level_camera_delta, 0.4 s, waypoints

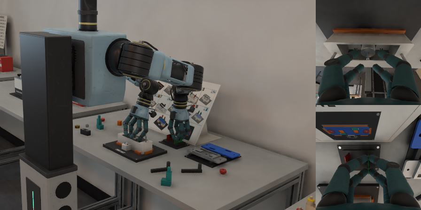R 112 559 1647, 0 100 0, 68 0 -74, 0, tips 19 -8 131, 19 8 132, -19 8 132, -19 -8 132. L -89 534 1565, -29 93 -24, 67 2 -74, 41, tips 19 28 131, 19 -29 131, -19 -18 129, -19 18 129. Base. Camera 1422, 1 25 97, 100 -4 0

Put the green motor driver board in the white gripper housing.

R500483500t500519488i500469480m500469480r500531480 L485462556507500491499t500500500i500501500m500491502r500509502 B500500500
